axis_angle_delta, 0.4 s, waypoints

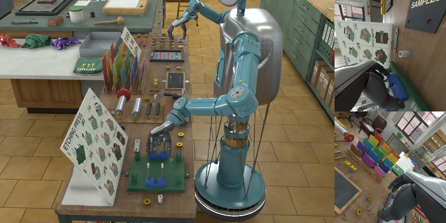R 352 -417 210, 0 0 -100, 100 0 0, 60, tips 15 10 124, 21 84 125, 4 85 125. L 424 517 41, 0 70 -71, -100 0 0, 48, tips 16 -4 125, 16 -89 126, 6 -45 63. Base. Camera 353 1636 949, 3 -85 -53, -100 -3 0

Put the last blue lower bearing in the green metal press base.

right position: 0.0 0.0 0.0; thumb: 0.0 0.0 0.0; index: 0.0 0.0 0.0; middle: 0.0 0.0 0.0
left position: 0.0 0.0 -0.2; rotation: -0.52 -0.07 -0.85 0.1; gripper: 5.8; thumb: 0.0 0.7 0.0; index: 0.0 -0.7 0.0; middle: 0.0 0.1 0.4
base: 0.0 0.0 0.0
